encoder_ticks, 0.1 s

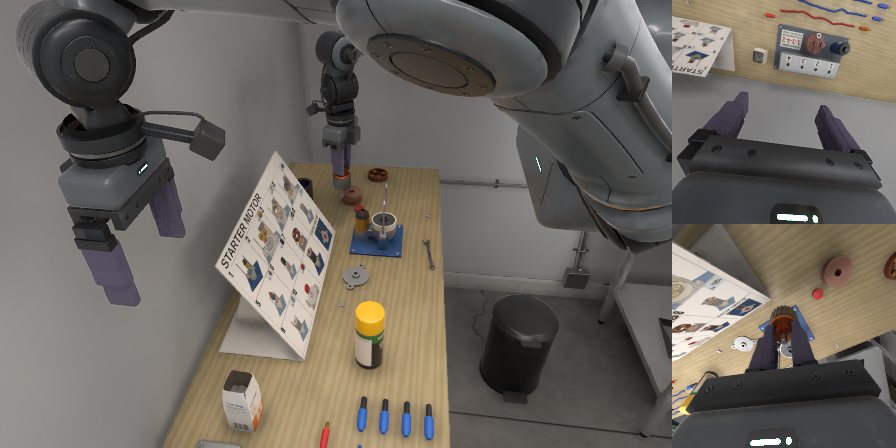R joints 91 64 -107 107 -75 -4 -28, 432 -369 190, 0 0 -100, -34 -94 0, 22. L joints 141 36 -135 90 -80 39 131, 518 322 479, 0 0 -100, 0 100 0, 94. Torso joints 762. Base. Camera 255 654 797, 15 -78 -60, -99 -17 -3
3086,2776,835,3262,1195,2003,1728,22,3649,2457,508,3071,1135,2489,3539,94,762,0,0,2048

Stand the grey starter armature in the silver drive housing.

3085,2826,856,3385,1165,1979,1908,0,3649,2457,508,3071,1136,2488,3540,94,762,0,0,2048
